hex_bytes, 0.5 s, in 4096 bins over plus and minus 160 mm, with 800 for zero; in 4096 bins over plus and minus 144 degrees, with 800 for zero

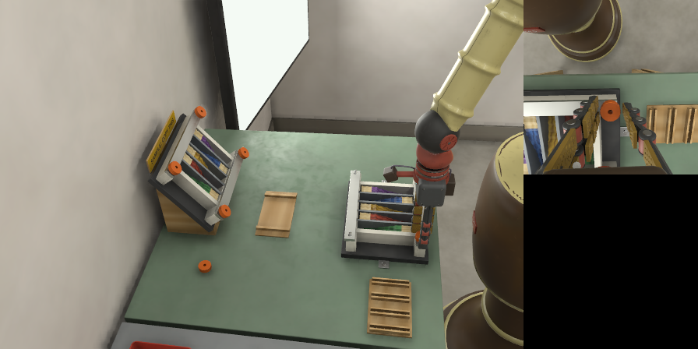R 276 940 862, 0 100 -1, -16 -1 -99, 36. Base. Camera 1022, -6 65 76, 100 8 0

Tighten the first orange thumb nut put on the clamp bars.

7FF7FB7FF8017FD74FCF2800800800
